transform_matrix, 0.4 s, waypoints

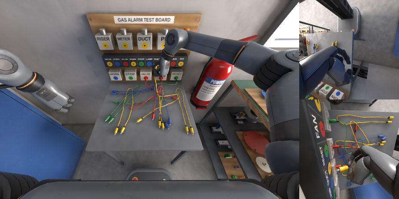R 651 -29 928, 49 67 -56, -47 -34 -82, 0, tips 14 38 107, 24 50 109, 6 45 65, -14 42 57. L 407 371 945, 62 31 -73, 44 63 64, 6, tips 17 -30 107, 25 -62 109, 6 -44 75, -13 -40 67. Base. Head 0 50. Camera 127 0 1281, 65 0 -76, 0 -100 0
right matrix: 0.734 -0.470 0.490 0.651 -0.663 -0.338 0.669 -0.029 -0.149 -0.815 -0.559 0.928; gripper: 0.000; thumb: 0.014 0.038 0.107; index: 0.024 0.050 0.109; middle: 0.006 0.045 0.065; ring: -0.014 0.042 0.057
left matrix: -0.653 0.440 0.617 0.407 0.714 0.630 0.306 0.371 -0.254 0.640 -0.725 0.945; gripper: 0.006; thumb: 0.017 -0.030 0.107; index: 0.025 -0.062 0.109; middle: 0.006 -0.044 0.075; ring: -0.013 -0.040 0.067
base: 0.000 0.000 0.000
head: -0.001 0.869

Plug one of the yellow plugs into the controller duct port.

right matrix: 0.716 -0.479 0.508 0.652 -0.681 -0.317 0.660 -0.029 -0.155 -0.818 -0.553 0.927; thumb: 0.018 0.041 0.106; index: 0.024 0.046 0.106; middle: 0.006 0.044 0.070; ring: -0.013 0.041 0.062
left matrix: -0.652 0.441 0.617 0.407 0.714 0.630 0.306 0.371 -0.254 0.640 -0.726 0.945; thumb: 0.018 -0.029 0.107; middle: 0.006 -0.044 0.074; ring: -0.013 -0.040 0.066
